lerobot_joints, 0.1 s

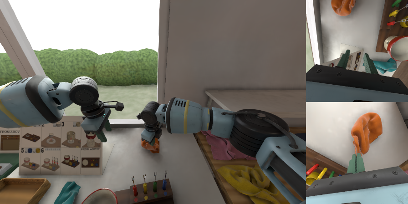R joints 116 7 -98 75 87 -81 8, 560 4 135, 12 -1 -99, 86 -49 11, 2. L joints 127 44 -92 107 95 -89 -29, 504 197 254, 14 -3 -99, -99 3 -14, 42. Torso joints 430. Base. Head 0 29. Camera 192 0 577, 88 0 -48, 0 -100 0
{"right_j1.pos": 115.7, "right_j2.pos": 7.2, "right_j3.pos": -98.0, "right_j4.pos": 75.1, "right_j5.pos": 86.9, "right_j6.pos": -80.8, "right_j7.pos": 8.0, "right_grip.pos": 2, "left_j1.pos": 127.3, "left_j2.pos": 44.0, "left_j3.pos": -92.0, "left_j4.pos": 106.9, "left_j5.pos": 94.7, "left_j6.pos": -89.1, "left_j7.pos": -28.7, "left_grip.pos": 38, "t1.pos": 429.6, "forward.pos": 0.0, "left.pos": 0.0, "turn_left.pos": 0.0, "pan.pos": 0.0, "tilt.pos": 28.6}

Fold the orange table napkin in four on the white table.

{"right_j1.pos": 118.9, "right_j2.pos": 7.7, "right_j3.pos": -97.5, "right_j4.pos": 74.2, "right_j5.pos": 88.6, "right_j6.pos": -81.8, "right_j7.pos": 1.9, "right_grip.pos": 0, "left_j1.pos": 127.2, "left_j2.pos": 44.0, "left_j3.pos": -92.0, "left_j4.pos": 106.9, "left_j5.pos": 94.6, "left_j6.pos": -89.1, "left_j7.pos": -28.7, "left_grip.pos": 38, "t1.pos": 430.1, "forward.pos": -0.1, "left.pos": 0.1, "turn_left.pos": 0.0, "pan.pos": 0.1, "tilt.pos": 28.6}
